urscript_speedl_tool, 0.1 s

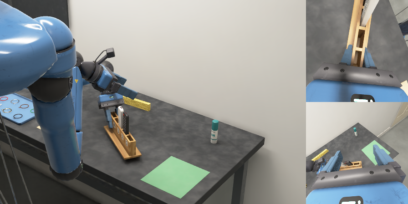R -75 758 1542, 76 56 33, 39 2 -92, 94. L -132 1021 1746, 22 83 -52, -92 0 -38, 30. Camera 1073, 1 47 89, 100 -2 0

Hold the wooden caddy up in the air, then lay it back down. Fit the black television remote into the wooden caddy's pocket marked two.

speedl(in_tool([0.000, 0.000, 0.000, 0.00, 0.00, 0.00]), a=5) # right
rq_move(0) # right
speedl(in_tool([-0.030, 0.000, 0.041, 0.00, 0.00, 0.00]), a=5) # left
rq_move(255) # left
